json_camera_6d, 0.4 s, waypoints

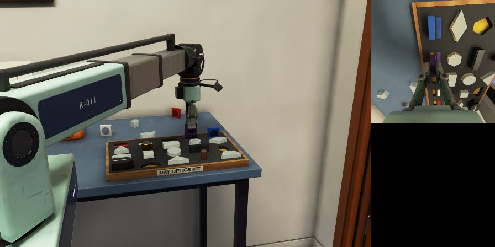R 17 0 1190, 2 94 33, 20 32 -93, 11. Base. Camera 462, -2 -94 -33
{"arm": {"position": [0.017, 0.000, 1.190], "rotation": [0.979, -0.086, 0.185, 0.203, 0.316, -0.927], "gripper": 0.011}, "base": [0.000, 0.000, 0.000]}

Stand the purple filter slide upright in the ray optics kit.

{"arm": {"position": [0.017, 0.004, 1.191], "rotation": [0.979, -0.087, 0.185, 0.203, 0.316, -0.927], "gripper": 0.000}, "base": [0.000, 0.000, 0.000]}
